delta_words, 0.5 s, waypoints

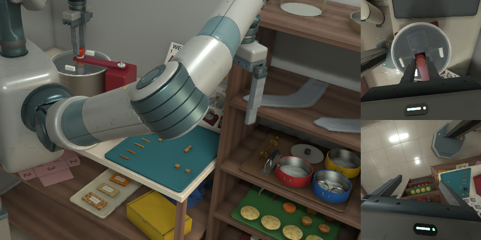R 153 516 900, 0 100 0, -60 0 80, 128. L -348 718 1618, 0 100 0, 41 0 91, 33. Base. Camera 1012, 4 53 85, 100 -7 0

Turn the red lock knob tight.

R right 0 tipaway 0 L down 9 near 1 cw 36 close 14 B500500500
